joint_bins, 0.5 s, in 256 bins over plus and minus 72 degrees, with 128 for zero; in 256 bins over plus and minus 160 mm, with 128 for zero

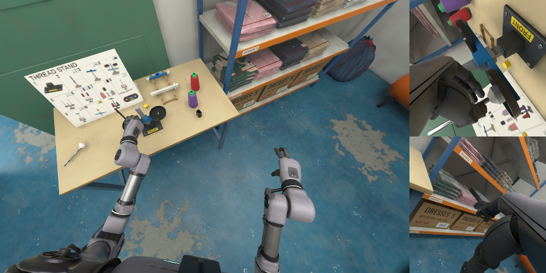R joints -22 1 137 -5 -53 4, 408 -289 119, 42 -6 -90, 90 -5 43, 96, tips 15 -12 123, 26 105 124, 5 106 125, -11 40 66, -27 38 59. L joints -12 17 111 -35 -34 -31, 492 444 140, 51 83 -23, -84 53 6, 11, tips 15 -37 123, 22 -63 125, 5 -63 125, -12 -43 56, -28 -40 51. Torso joints 369. Base. Head 9 67. Camera 218 10 739, 39 6 -92, 16 -99 0

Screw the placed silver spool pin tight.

128 127 128 128 128 127 255 128 128 128 128 128 128 128 128 128 128 128 128 128 128 128 124 113 140 127 125 112 60 128 134 129 128 127 128 128 126 128 128 129 135 128 129 134 128 128 128 128 128 128
